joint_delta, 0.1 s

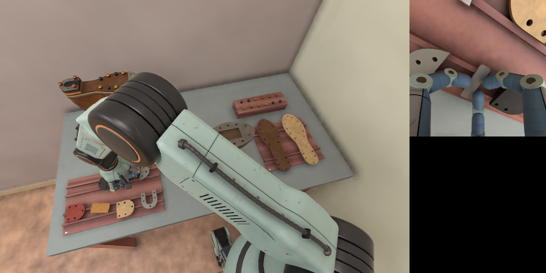R joints -48 53 86 -10 36 -34, 348 431 11, 0 0 -100, 0 100 0, 18, tips 0 -19 133, 13 9 133, -14 9 133. Torso joints 270. Base. Head -14 60. Camera 38 194 747, 49 -12 -86, -24 -97 0

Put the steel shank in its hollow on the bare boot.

R500501500500500500498t500499499i497497499m500499499 B500500500
